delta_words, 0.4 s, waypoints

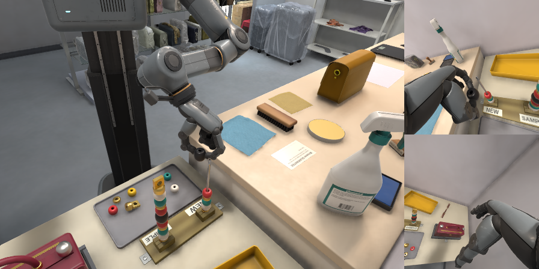R -323 55 360, 0 100 0, 24 0 -97, 96, tips 17 -13 122, 29 106 123, 6 107 125, -18 107 121. L 15 411 451, -6 98 -17, -97 -2 23, 12, tips 17 -26 108, 26 -64 109, 6 -45 64, -13 -42 57. Base. Camera 606, 3 61 79, 100 -4 0

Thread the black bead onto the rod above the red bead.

R right 0 L right 29 up 39 near 26 cw 9 close 12t501495498i499507497m500500500r500501500 B500500500
